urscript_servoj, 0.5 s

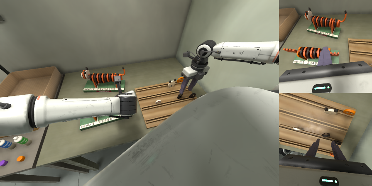R joints 73 101 -90 107 -91 73 22, 297 -536 114, 0 1 -100, -28 -96 -1, 52. L joints 91 -16 -115 89 -135 76 -69, 482 -156 140, 71 -10 -70, -15 -99 0, 0. Torso joints 373. Base. Head -38 49. Camera 130 -47 589, 52 -40 -76, -61 -79 0
servoj([1.2672, 1.7687, -1.5636, 1.8729, -1.5936, 1.2760, 0.3907]) # right
rq_move(150) # right
servoj([1.5966, -0.2730, -2.0005, 1.5453, -2.3565, 1.3299, -1.2007]) # left
rq_move(255) # left
set_torso([0.373])
set_base([0.000, 0.000, 0.0000])
set_head([-0.6609, 0.8607])

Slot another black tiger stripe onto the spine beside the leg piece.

servoj([1.2173, 1.8204, -1.6150, 1.7048, -1.5289, 1.1807, 0.2741]) # right
servoj([1.5902, -0.2719, -2.0044, 1.5375, -2.3490, 1.3212, -1.2073]) # left
set_base([0.000, 0.000, -0.0004])
